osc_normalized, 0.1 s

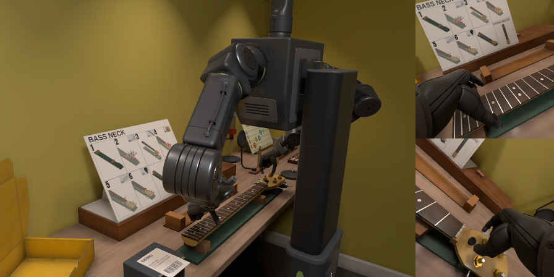R 219 -359 47, 0 2 -100, 100 3 0, 18, tips 13 18 105, 13 61 105, 5 36 62, -8 34 56, -18 33 50. L 198 127 35, 2 -44 -90, -100 -5 1, 53, tips 13 5 105, 13 -84 105, 5 -36 62, -8 -34 55, -18 -33 50. Base. Camera -350 892 525, 56 -79 -24, -81 -59 3

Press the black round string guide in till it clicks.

[-0.006, -0.023, 0.071, 0.083, 0.010, 0.001, 0.05, 0.000, -0.037, 0.000, 0.000, 0.036, 0.000, 0.000, 0.000, 0.000, 0.000, 0.000, 0.000, 0.000, 0.000, 0.000, 0.022, 0.043, 0.086, -0.032, 0.002, 0.000, -0.46, 0.000, 0.000, 0.000, 0.000, 0.000, 0.000, 0.000, 0.000, 0.000, 0.000, 0.000, 0.000, 0.000, 0.000, 0.000, 0.000, 0.000, 0.000]
